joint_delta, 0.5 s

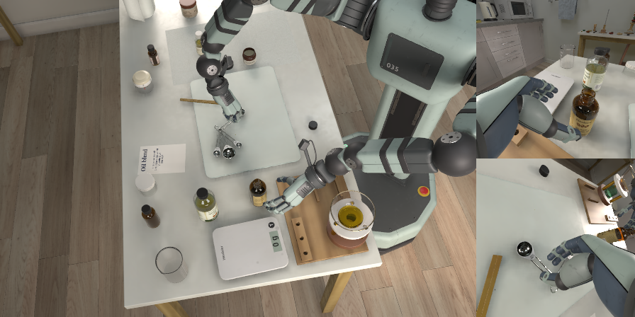R joints 129 27 -34 100 -35 -34 -109, 384 -413 56, -2 -25 -97, 11 96 -25, 21, tips 12 23 105, 20 56 106, 6 56 105, -9 34 56. L joints 101 4 54 96 20 40 20, 539 -125 94, 15 -71 -69, -98 -22 1, 72, tips 13 3 104, 18 -81 106, 4 -82 106, -10 -82 102. Torso joints 684. Base. Camera 977 201 1196, -36 -37 -86, -63 78 -7

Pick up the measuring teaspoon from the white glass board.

R500498502502501502502501t500500500i500500500m500500500r501500500 L500500500500500500500501t500500500i500500500m500500500r500500499 B500500500
